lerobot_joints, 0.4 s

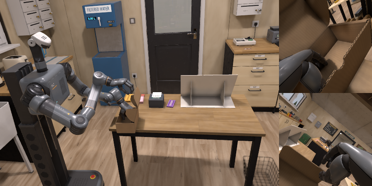R joints 53 20 -60 111 -11 -96 74, 569 65 1099, 53 -1 -85, 85 -3 53, 20, tips 17 28 123, 25 65 125, 6 65 124, -14 66 121. L joints 4 35 -30 115 21 -63 19, 516 160 819, 0 0 -100, -92 39 0, 68, tips 17 -6 124, 27 -87 125, 6 -93 124, -16 -90 121. Torso joints 675. Base. Camera 809 -1218 1725, -12 89 -44, 99 9 -8
{"right_j1.pos": 52.7, "right_j2.pos": 19.9, "right_j3.pos": -60.1, "right_j4.pos": 111.4, "right_j5.pos": -10.7, "right_j6.pos": -96.3, "right_j7.pos": 74.3, "right_grip.pos": 21, "right_thumb_x.pos": 16.6, "right_thumb_y.pos": 28.2, "right_thumb_z.pos": 123.3, "right_index_x.pos": 25.1, "right_index_y.pos": 64.8, "right_index_z.pos": 125.0, "right_middle_x.pos": 5.6, "right_middle_y.pos": 64.9, "right_middle_z.pos": 124.2, "right_ring_x.pos": -14.2, "right_ring_y.pos": 65.6, "right_ring_z.pos": 121.4, "left_j1.pos": 4.3, "left_j2.pos": 34.9, "left_j3.pos": -30.0, "left_j4.pos": 115.1, "left_j5.pos": 21.4, "left_j6.pos": -62.9, "left_j7.pos": 18.8, "left_grip.pos": 71, "left_thumb_x.pos": 16.5, "left_thumb_y.pos": -6.1, "left_thumb_z.pos": 123.6, "left_index_x.pos": 27.3, "left_index_y.pos": -87.4, "left_index_z.pos": 125.0, "left_middle_x.pos": 5.6, "left_middle_y.pos": -93.4, "left_middle_z.pos": 124.2, "left_ring_x.pos": -16.5, "left_ring_y.pos": -90.2, "left_ring_z.pos": 120.9, "t1.pos": 675.3, "forward.pos": 0.0, "left.pos": 0.0, "turn_left.pos": 0.0}

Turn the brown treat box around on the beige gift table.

{"right_j1.pos": 46.1, "right_j2.pos": 26.3, "right_j3.pos": -58.1, "right_j4.pos": 123.0, "right_j5.pos": -9.1, "right_j6.pos": -94.8, "right_j7.pos": 71.3, "right_grip.pos": 41, "right_thumb_x.pos": 16.6, "right_thumb_y.pos": 19.0, "right_thumb_z.pos": 123.4, "right_index_x.pos": 26.1, "right_index_y.pos": 74.5, "right_index_z.pos": 124.4, "right_middle_x.pos": 5.6, "right_middle_y.pos": 74.7, "right_middle_z.pos": 124.2, "right_ring_x.pos": -15.3, "right_ring_y.pos": 74.8, "right_ring_z.pos": 121.4, "left_j1.pos": 5.0, "left_j2.pos": 33.8, "left_j3.pos": -30.4, "left_j4.pos": 115.7, "left_j5.pos": 19.8, "left_j6.pos": -67.0, "left_j7.pos": 21.7, "left_grip.pos": 90, "left_thumb_x.pos": 16.5, "left_thumb_y.pos": 6.6, "left_thumb_z.pos": 123.8, "left_index_x.pos": 28.3, "left_index_y.pos": -98.7, "left_index_z.pos": 125.6, "left_middle_x.pos": 5.6, "left_middle_y.pos": -100.6, "left_middle_z.pos": 125.1, "left_ring_x.pos": -17.5, "left_ring_y.pos": -99.0, "left_ring_z.pos": 120.9, "t1.pos": 674.7, "forward.pos": 0.0, "left.pos": 0.0, "turn_left.pos": 0.0}
